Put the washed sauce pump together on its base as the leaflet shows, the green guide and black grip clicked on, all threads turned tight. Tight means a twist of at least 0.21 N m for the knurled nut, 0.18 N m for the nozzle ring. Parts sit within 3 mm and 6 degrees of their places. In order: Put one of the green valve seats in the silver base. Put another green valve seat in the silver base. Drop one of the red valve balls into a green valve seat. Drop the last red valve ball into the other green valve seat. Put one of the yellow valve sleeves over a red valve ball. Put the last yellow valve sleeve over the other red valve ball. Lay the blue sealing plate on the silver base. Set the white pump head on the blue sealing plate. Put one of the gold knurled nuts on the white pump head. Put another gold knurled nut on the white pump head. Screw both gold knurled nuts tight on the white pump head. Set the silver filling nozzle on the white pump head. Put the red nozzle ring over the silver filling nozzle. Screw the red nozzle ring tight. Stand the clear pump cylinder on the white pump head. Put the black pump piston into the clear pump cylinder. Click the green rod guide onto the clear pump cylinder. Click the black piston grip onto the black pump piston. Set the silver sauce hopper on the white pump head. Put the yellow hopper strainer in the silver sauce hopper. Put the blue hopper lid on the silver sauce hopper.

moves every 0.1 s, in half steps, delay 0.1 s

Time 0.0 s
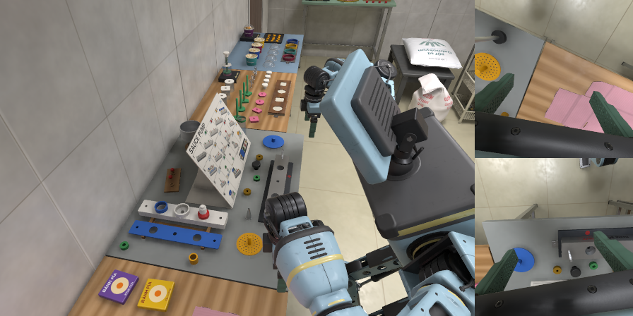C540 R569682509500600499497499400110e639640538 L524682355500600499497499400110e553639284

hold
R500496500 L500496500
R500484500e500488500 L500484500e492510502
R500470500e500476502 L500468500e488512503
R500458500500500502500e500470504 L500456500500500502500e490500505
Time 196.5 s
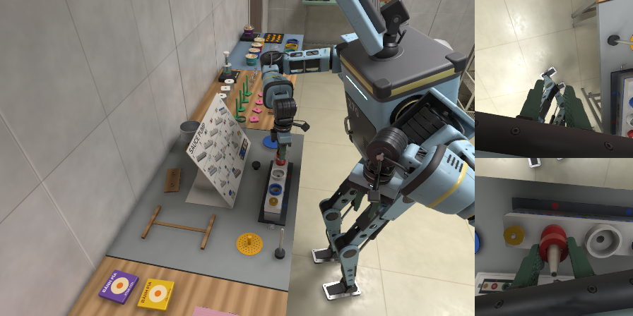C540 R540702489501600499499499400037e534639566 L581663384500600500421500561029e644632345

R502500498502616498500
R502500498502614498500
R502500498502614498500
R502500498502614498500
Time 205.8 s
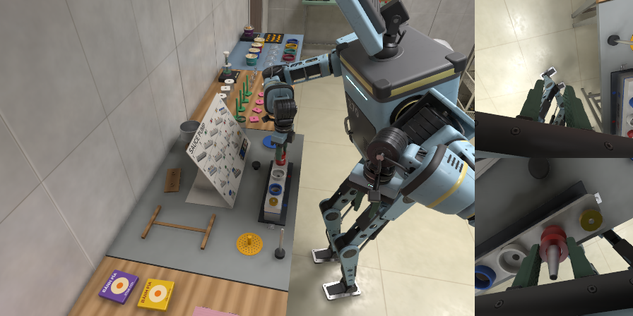C540 R540702489501600499546500589036e538654566 L582663384500600500421500561029e644633345

hold
hold
R500500500500498500511
hold
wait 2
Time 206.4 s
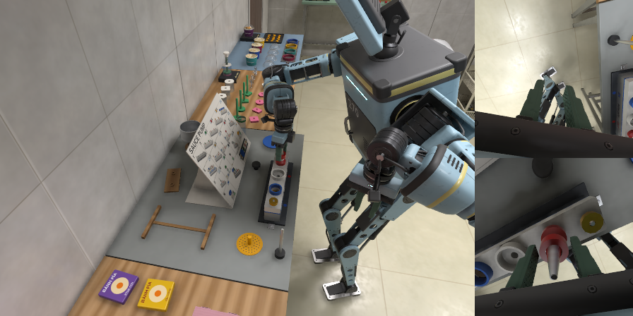C540 R540702488501600499545500589047e538654566 L582664384500600500421500561029e644633345

hold
hold
R500468500
R500436502
R496414506e482428505
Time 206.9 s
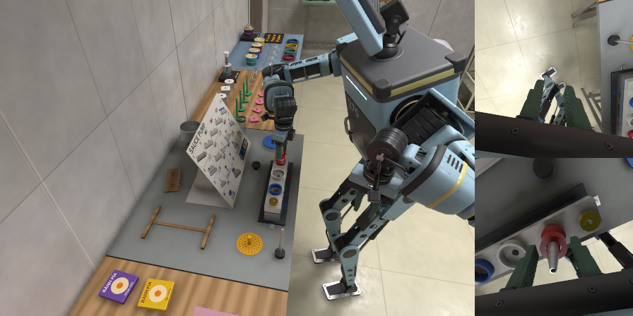C540 R540696489501600499544500590047e536651566 L581663384500600500421500561029e644633345

R491414521500500500515e485422519
R475440552
R461480581
R450506595
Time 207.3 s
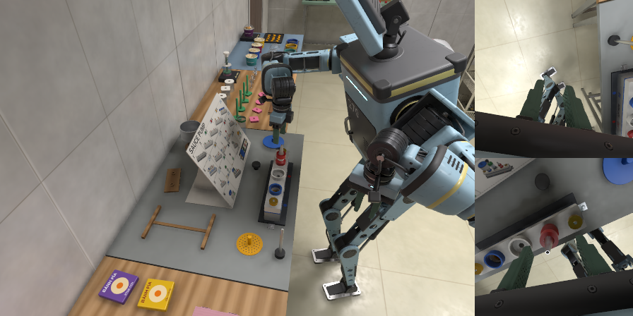C540 R537683496501600499545500590062e535640571 L582664383500600500421500561029e644633345

R450516595
R452520593
R452522593
R452522595
